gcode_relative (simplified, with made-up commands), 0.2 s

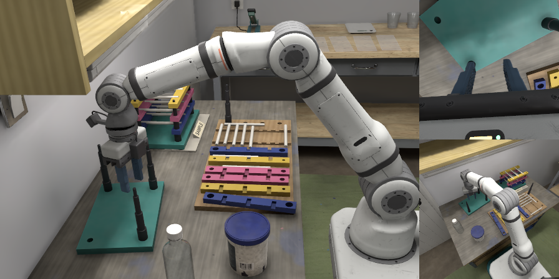R 650 55 136, -1 0 -100, -30 -95 0, 43. Base. Camera 307 855 706, 16 -86 -49, -99 -15 -6

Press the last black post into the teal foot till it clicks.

G91 G1 X-13.5 Y-46.3 Z1.5
